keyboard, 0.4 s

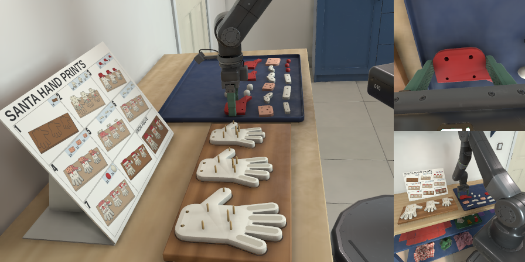R 58 470 1055, 0 100 0, 15 0 99, 86. Base. Camera 497, -5 46 89, 99 10 0

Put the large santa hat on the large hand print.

> a13 r35 s57 x3
